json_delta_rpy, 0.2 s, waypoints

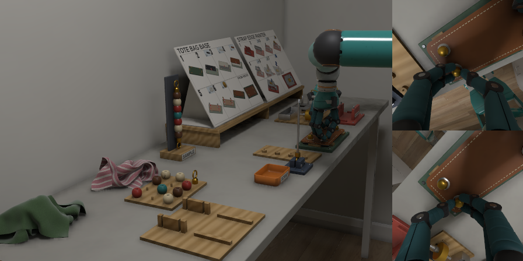R 429 -190 45, -1 1 -100, 73 68 0, 8, tips 0 -13 144, 12 11 146, -12 13 146. L 410 -41 46, 0 -1 -100, -69 -73 0, 8, tips 0 14 145, 12 -11 146, -12 -12 146. Base. Camera 273 1489 484, 34 -90 -27, -94 -35 -3

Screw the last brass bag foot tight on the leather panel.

{"right": {"position": {"x": 1.0, "y": -0.2, "z": 0.0}, "rotation": {"roll": 0.0, "pitch": 0.0, "yaw": -0.5}, "grip": 0.09, "thumb": {"thumb_x": 0.0, "thumb_y": -2.0, "thumb_z": 0.0}, "index": {"index_x": 0.0, "index_y": 3.0, "index_z": 0.0}, "middle": {"middle_x": 0.0, "middle_y": 3.0, "middle_z": 0.0}}, "left": {"position": {"x": 1.0, "y": 0.5, "z": -0.2}, "rotation": {"roll": 0.0, "pitch": 0.0, "yaw": 0.1}, "grip": 0.11, "thumb": {"thumb_x": 0.0, "thumb_y": 2.0, "thumb_z": -1.0}, "index": {"index_x": 0.0, "index_y": -4.0, "index_z": 0.0}, "middle": {"middle_x": 0.0, "middle_y": -4.0, "middle_z": 0.0}}, "base": {"forward": 0.1, "left": 0.1, "turn_left": 0.0}}
